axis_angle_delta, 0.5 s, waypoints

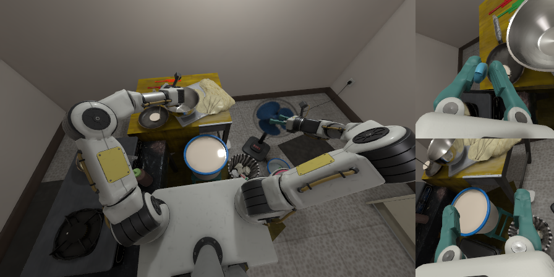R 414 -418 954, 73 49 -47, 42 -87 -26, 72. L 636 127 1015, 81 39 -45, -18 -56 -81, 10. Camera 12 -11 1488, 53 -7 -84, -14 -99 0

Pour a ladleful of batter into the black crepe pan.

right position: 0.0 0.0 0.0
left position: 4.2 4.6 3.2; rotation: -0.81 0.28 0.51 17.2; gripper: 0.0
